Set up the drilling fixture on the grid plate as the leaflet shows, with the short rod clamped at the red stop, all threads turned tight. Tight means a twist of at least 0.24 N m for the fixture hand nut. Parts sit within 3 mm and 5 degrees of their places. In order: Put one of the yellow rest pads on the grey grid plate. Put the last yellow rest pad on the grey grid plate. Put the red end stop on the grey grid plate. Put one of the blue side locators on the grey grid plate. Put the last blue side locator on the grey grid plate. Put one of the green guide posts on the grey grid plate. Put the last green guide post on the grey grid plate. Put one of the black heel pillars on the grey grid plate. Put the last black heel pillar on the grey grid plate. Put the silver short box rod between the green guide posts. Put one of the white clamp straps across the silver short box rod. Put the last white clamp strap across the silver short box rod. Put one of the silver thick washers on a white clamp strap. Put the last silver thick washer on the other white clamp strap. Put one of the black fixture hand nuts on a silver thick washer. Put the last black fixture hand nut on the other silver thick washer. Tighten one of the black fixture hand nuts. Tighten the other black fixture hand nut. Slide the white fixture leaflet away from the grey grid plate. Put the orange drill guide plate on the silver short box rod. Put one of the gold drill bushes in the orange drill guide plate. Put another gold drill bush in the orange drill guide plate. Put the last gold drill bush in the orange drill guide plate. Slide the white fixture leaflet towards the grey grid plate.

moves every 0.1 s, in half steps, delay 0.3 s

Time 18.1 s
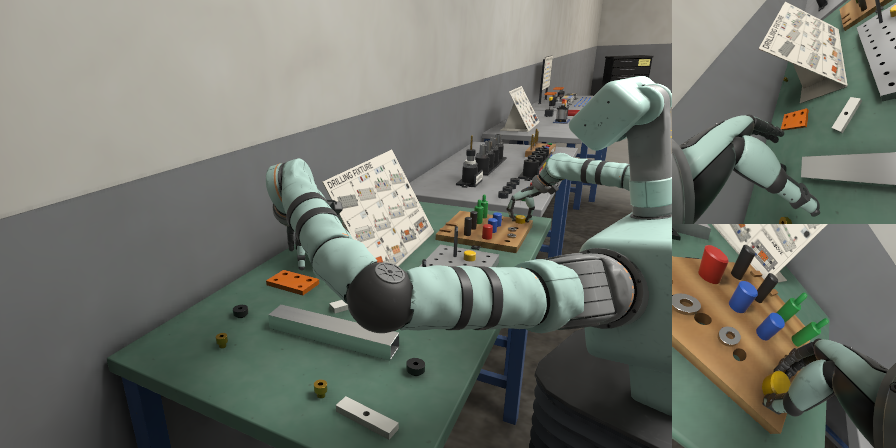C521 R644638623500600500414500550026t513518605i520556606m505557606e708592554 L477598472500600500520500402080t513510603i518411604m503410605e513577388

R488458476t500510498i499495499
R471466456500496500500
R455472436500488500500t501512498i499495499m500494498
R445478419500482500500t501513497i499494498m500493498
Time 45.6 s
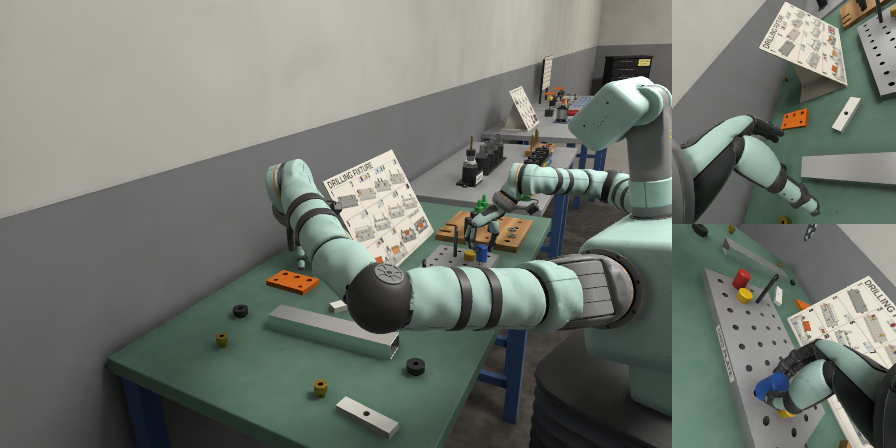C521 R589626538501600500400501500022t514521605i520555606m505555605e681595562 L477598472500600500520500402080t513510603i518411604m503410605e513577388

R501498498
R500502500
R500506500
R500504500
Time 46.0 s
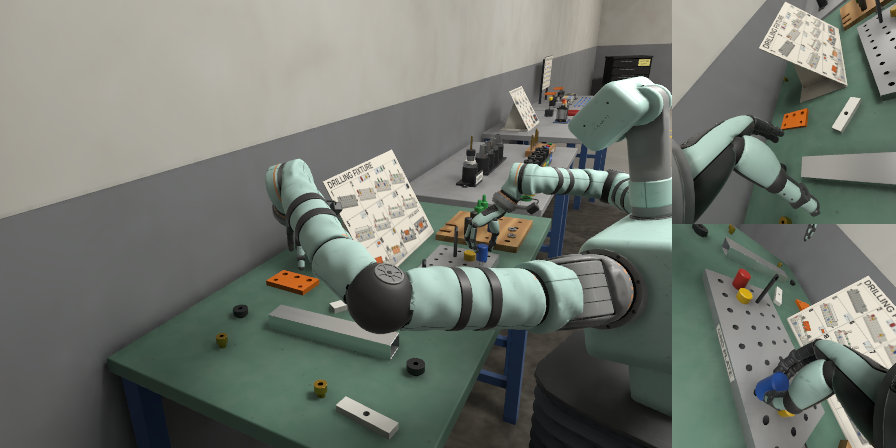C521 R589626538501600500400501500022t514521605i520555606m505555605e681595562 L477598472500600500520500402080t513510603i518411604m503410605e513577388

R501504498
R501504498
R503502499
hold
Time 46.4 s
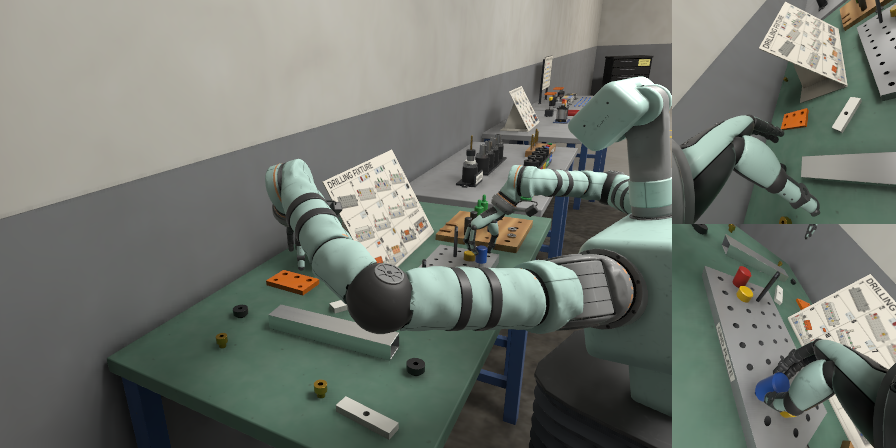C521 R589627538501600500400501500022t513520604i521554605m505555605e681596562 L477598472500600500520500402080t513510603i518411604m503410605e513577388

hold
hold
R503506499
R503514499
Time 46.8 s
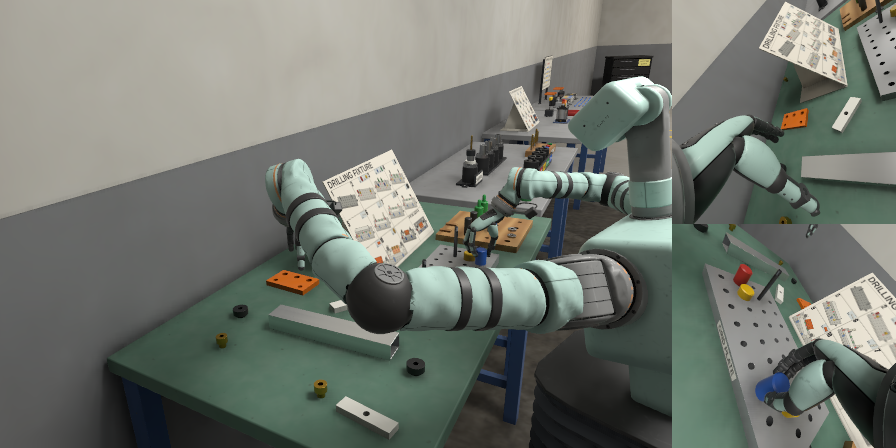C521 R589629538501600500400501500022t513520604i521554605m505555605e681597562 L477598472500600500520500402080t513510603i518411604m503410605e513577388

R503512499
R503506499
hold
R503500499
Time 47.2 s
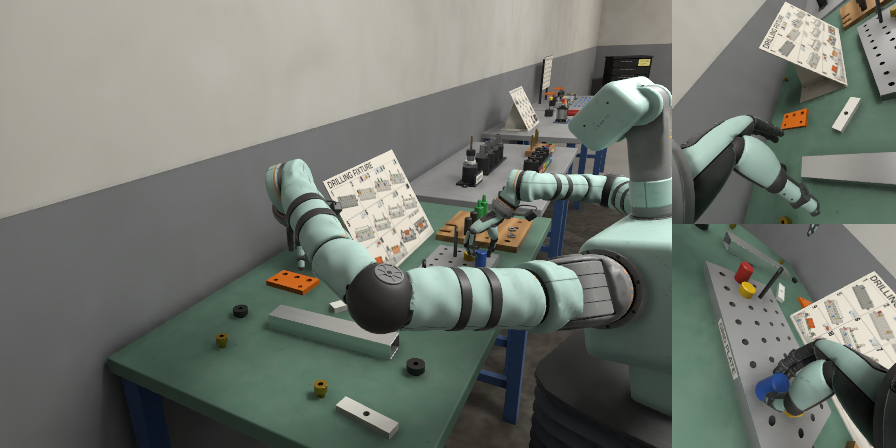C521 R589631538501600500400501500022t513520604i521554605m505555605e681598562 L477598472500600500520500402080t513510603i518411604m503410605e513577388

hold
hold
Rt502511498i499494499m500496499
R503498499t501504500i499498500m500499500
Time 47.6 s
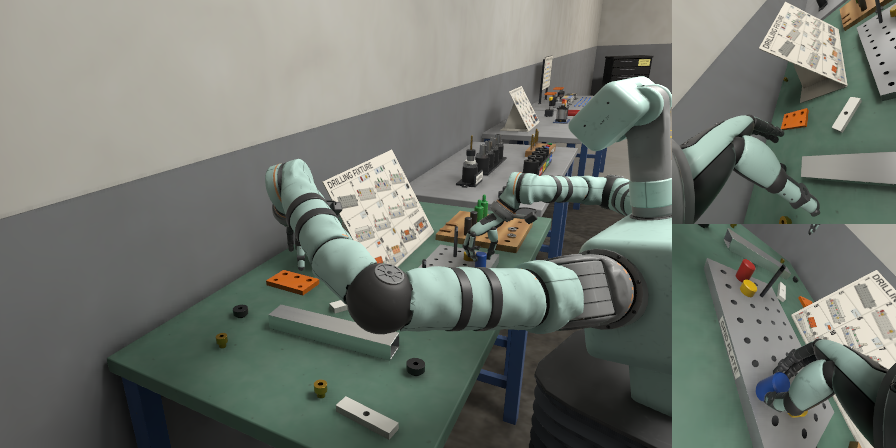C521 R589632538500600500400500500022t513520604i521554605m505555605e681599562 L477598472500600500520500402080t513510603i518411604m503410605e513577388

R503496499t500499500i500501500m500501500
Rt500499500m500501500
R503496499t500498500i500502500m500502500
R503490499t500498500i500502500m500502500
R504474505t500495500i500507500m500507500
R508460515t500490500i500513500m500511500
R520466540t500490500i500513500m500512500
R530476568t500494500
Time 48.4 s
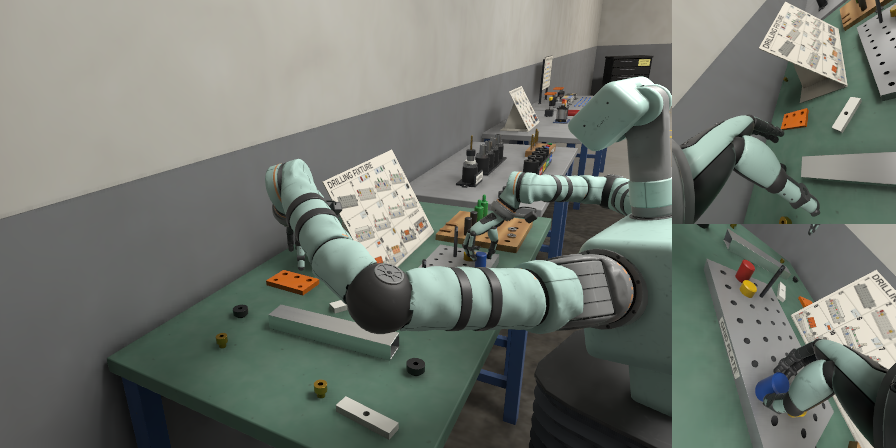C521 R589631538501600500400501500027t513518605i521557606m505558605e681598562 L477598472500600500520500402080t513510603i518411604m503410605e513577388

R539484586
R543490595
R542492596
R540492595
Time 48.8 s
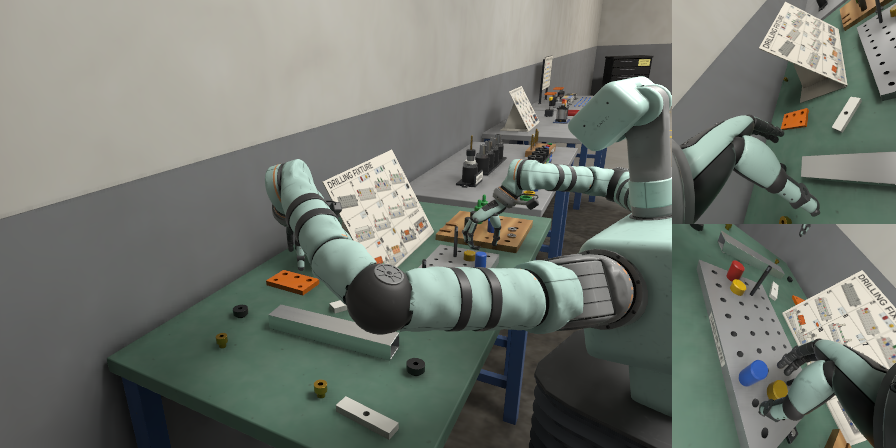C521 R592625547500600500400500500049t513508605i521570606m505570605e687593561 L477598472500600500520500402080t513510603i518411604m503410605e513577388

R540492595i499500500
R541492594
R541492594502502501500
R541494594
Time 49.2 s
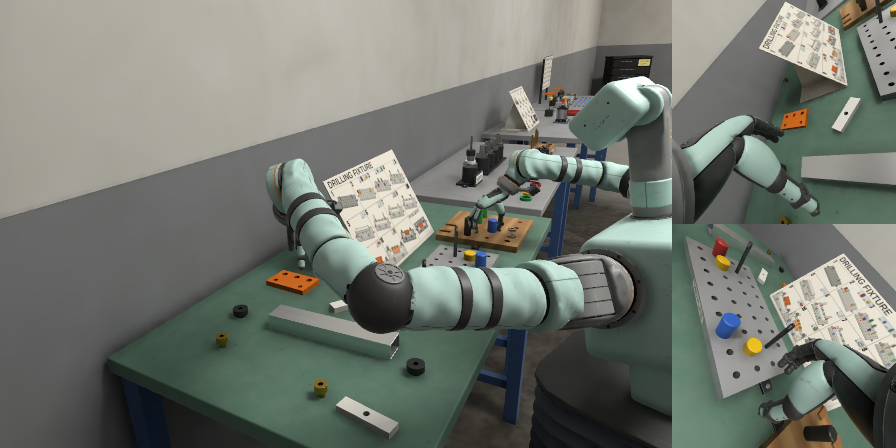C521 R601623568500600499400500500051t513508605i521571606m505571605e696591559 L477598472500600500520500402080t513510603i518411604m503410605e513577388

R541496591
R536500582
R527510561
R517516541
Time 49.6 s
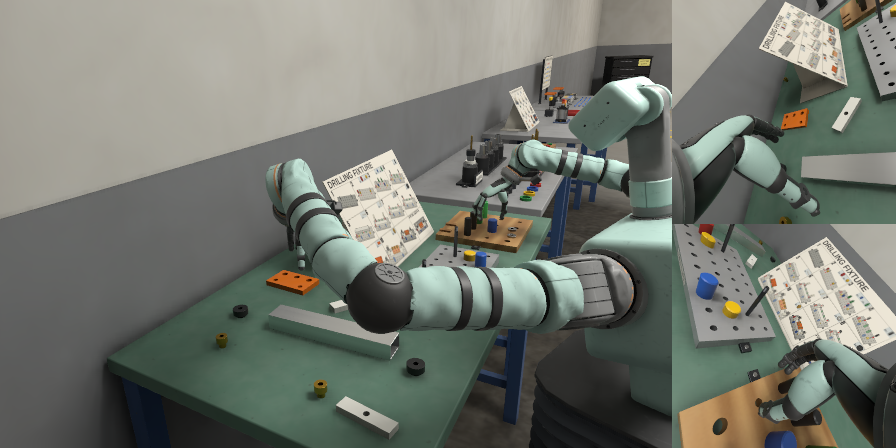C521 R610622590500600499400500500051t513508605i520571606m505571605e697592559 L477598472500600500520500402080t513510603i518411604m503410605e513577388

R509510518
hold
hold
hold
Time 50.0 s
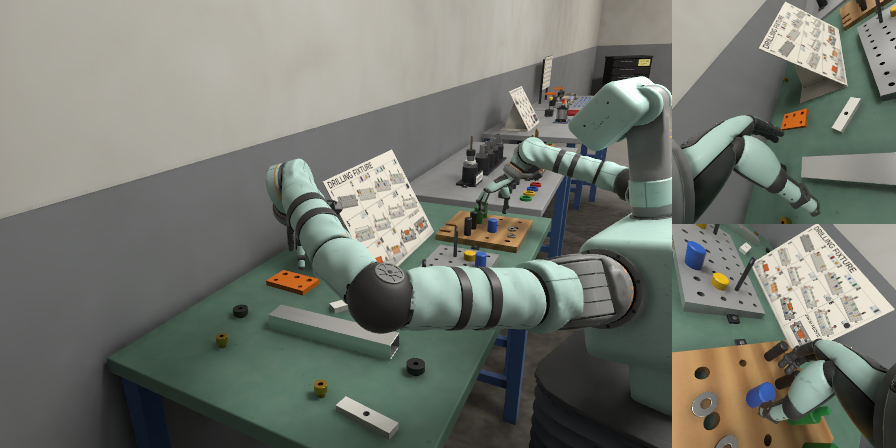C521 R616624604500600499400500500051t513508605i520571606m505571605e694594560 L477598472500600500520500402080t513510603i518411604m503410605e513577388

hold
hold
R501496498
hold
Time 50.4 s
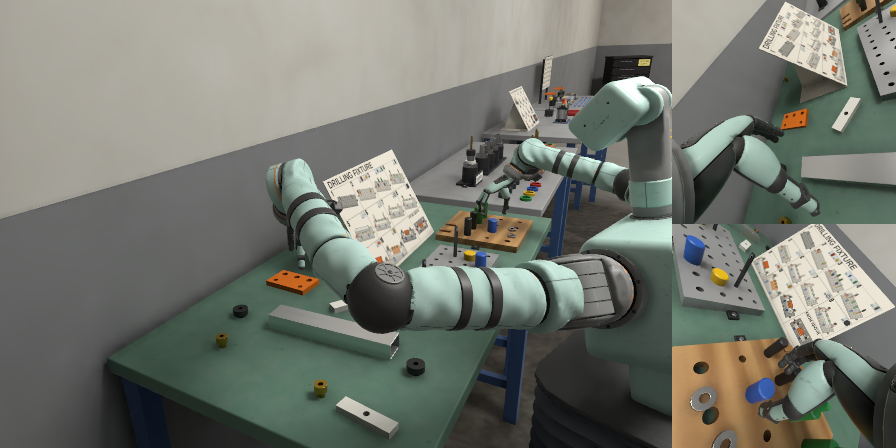C521 R616625605500600500400500501051t513508605i520571606m505571605e694594560 L477598472500600500520500402080t513510603i518411604m503410605e513577388

hold
R501510498t500503500i500499500m500497500
R499526497t500505500i500497500m500495500
R501530498m500495500
R501524498t500504500i500496500m500495500
R501518498t500504500i500496500m500495500
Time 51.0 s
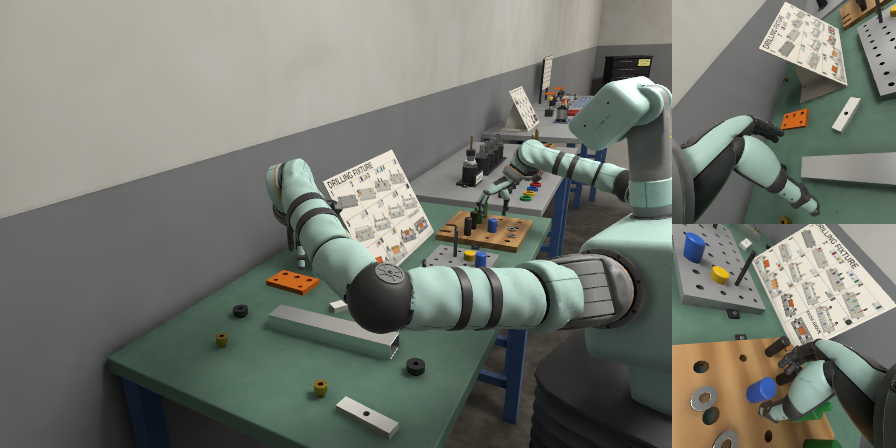C521 R616627605500600500400500501049t513509605i520571606m505570605e694594560 L477598472500600500520500402080t513510603i518411604m503410605e513577388

R501510498t500504500i500495500m500495500
R501504498t500504500i500495500m500495500
Rt500504500i500494500m500495500
Rt500504500i500494500m500495500
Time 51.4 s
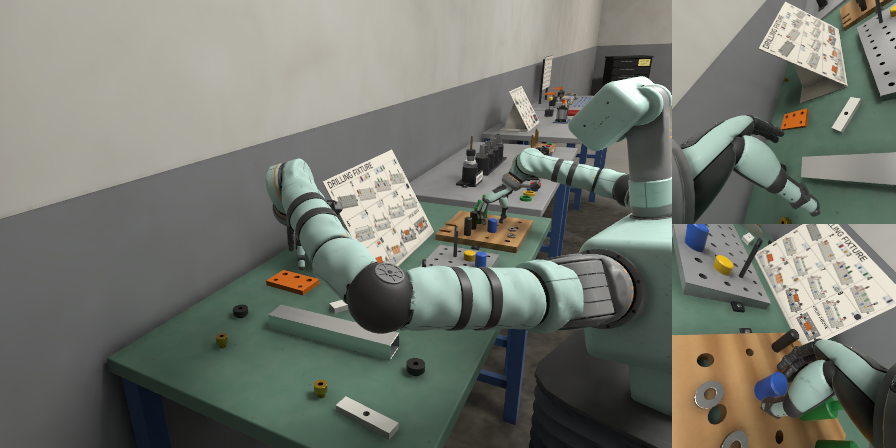C521 R616632605500600500400500501040t513513605i520567606m505564605e694597559 L477598472500600500520500402080t513510603i518411604m503410605e513577388

Rt500504500i500493500m500495500
Rt500505500i500493500m500494500
Rt500505500i500493500m500499500
Rt500503499i500497499m500498499
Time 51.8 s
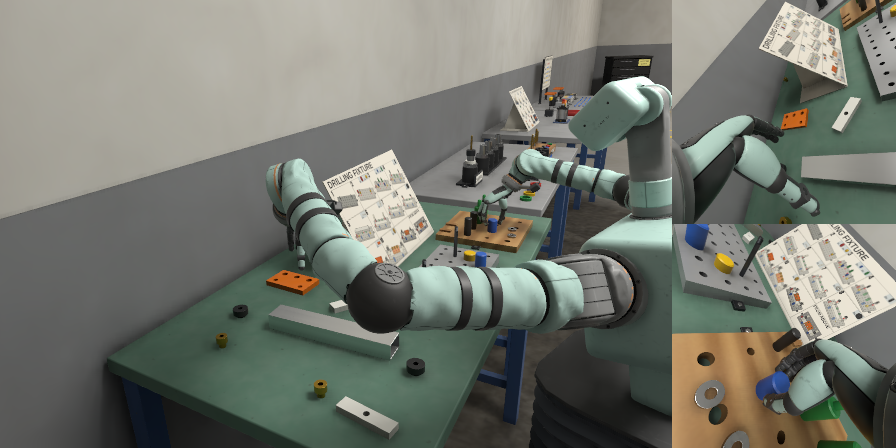C521 R616633605500600500400500501027t513519605i520559606m505557606e694598559 L477598472500600500520500402080t513510603i518411604m503410605e513577388

Rt500508498i500496498m500496498
Rt501513496i499494497m500493497
Rt501515496i499493498
R502492496i499492498m499493497
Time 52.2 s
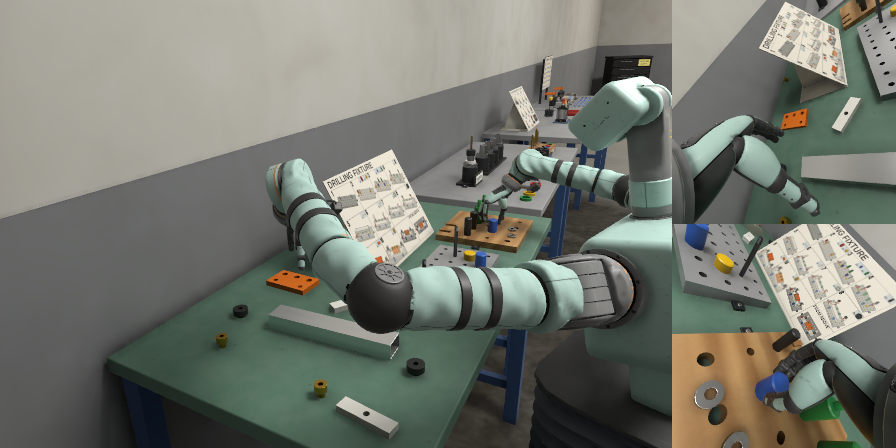C521 R616633605500600500400500501024t513520605i520555606m505556606e694598559 L477598472500600500520500402080t513510603i518411604m503410605e513577388

R502486496
R501470498
R500458496m500493498
R492462476
R480472451500502500500
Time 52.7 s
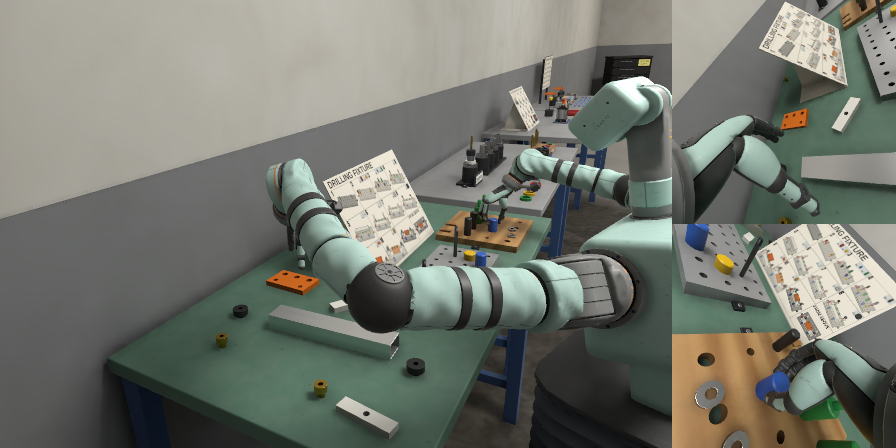C521 R616632605500600500400500501022t513521604i520555605m505555605e694597559 L477598472500600500520500402080t513510603i518411604m503410605e513577388

R471478431500512500500
R465480416500522500500
R461480410500526500500
R459478409499524502500
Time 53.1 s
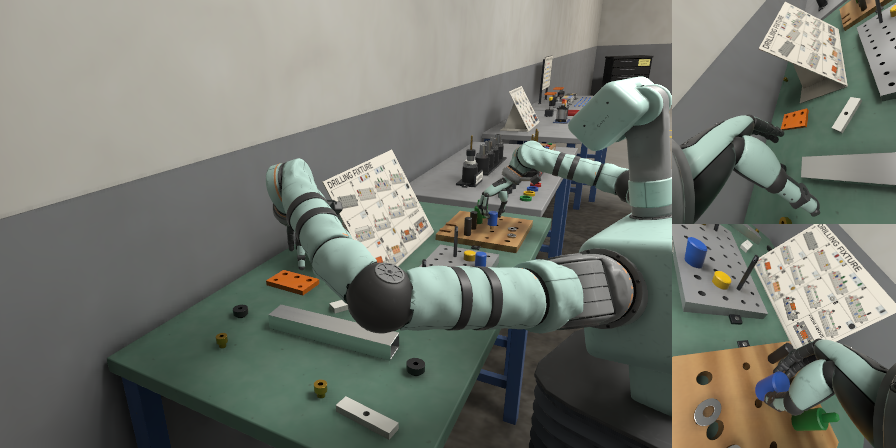C521 R614626601500600500400500501022t513521604i521555605m505555605e695594559 L477598472500600500520500402080t513510603i518411604m503410605e513577388

R459478409499520502500
R459480409499518502500
R459480409497520501500
R459478409497520501500
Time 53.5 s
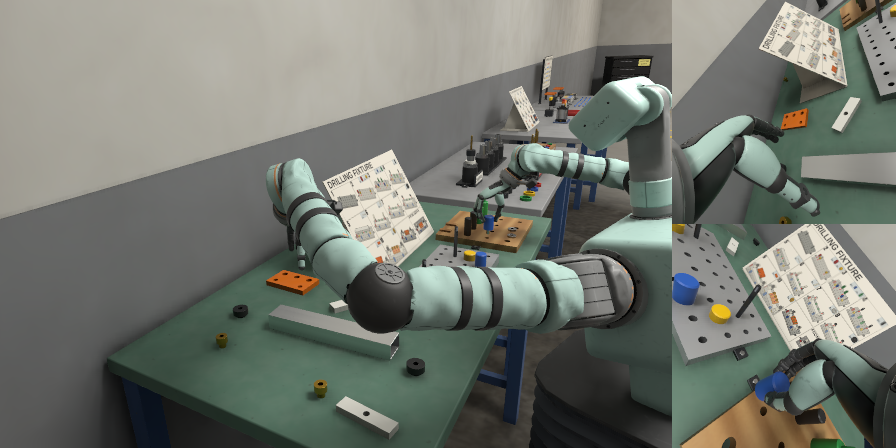C521 R605622581500600501402500519022t513521604i521555605m505555605e698589559 L477598472500600500520500402080t513510603i518411604m503410605e513577388

R459478409500518500500
R460480407500518500500
R461480410499518502500
R461478410497516501500
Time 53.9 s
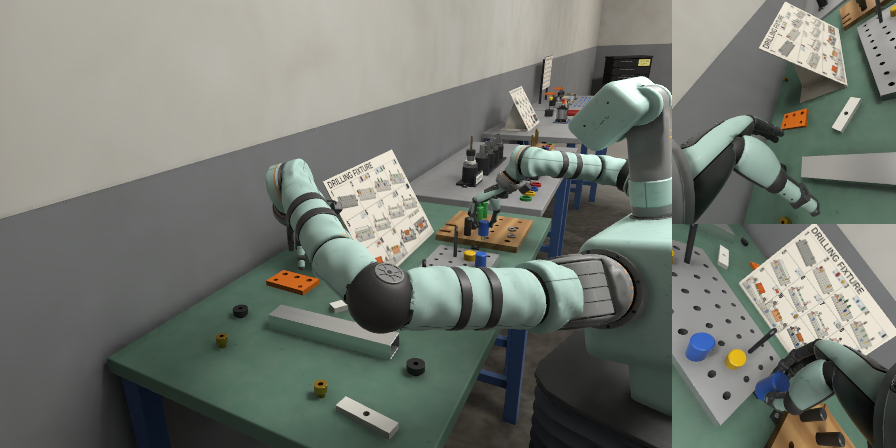C521 R597619563500600500405500532022t513521604i521555605m505555605e690587561 L477598472500600500520500402080t513510603i518411604m503410605e513577388

R459478409498514499500
R460480407500514500500
R462482408499516502500e397468480
R461486410499518502500
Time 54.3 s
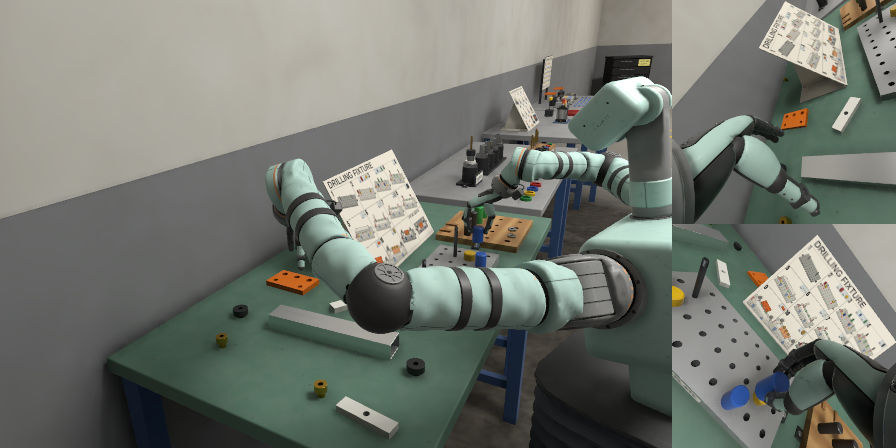C521 R587615543500600501410500545022t513521604i521555605m505555605e674582563 L477598472500600500520500402080t513510603i518411604m503410605e513577388

R461496410499520502500
R462510413499522502500t502514496
R470534428500520500500
R480552447498516499500
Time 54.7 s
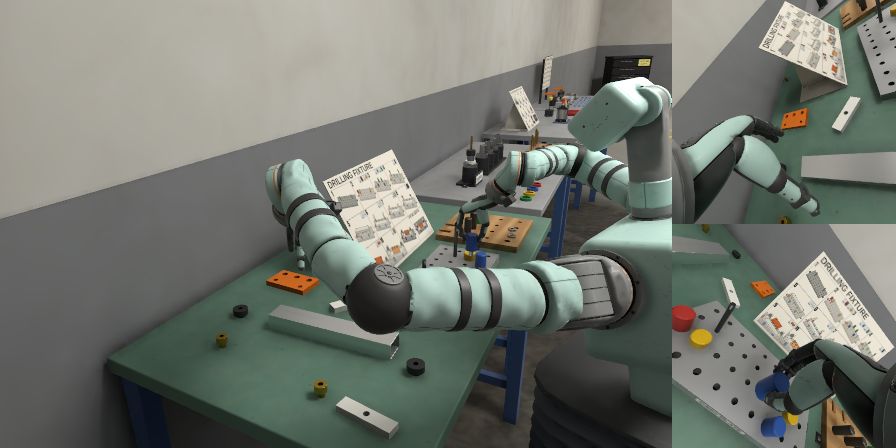C521 R578612523500600501416500555022t513521604i521555605m505555605e651574558 L477598472500600500520500402080t513510603i518411604m503410605e513577388

R491552470497512501500e458530481
R499542488499508502500
R504522497
hold
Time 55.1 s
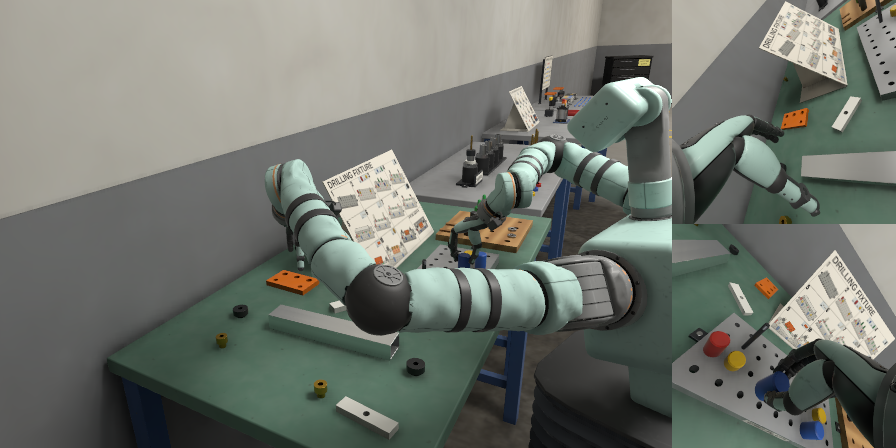C521 R569620505501600501427500568022t513521604i521555605m505555605e632568548 L477598471500600500520500402080t513510603i518411604m503410605e513577388

hold
hold
R503496499
hold
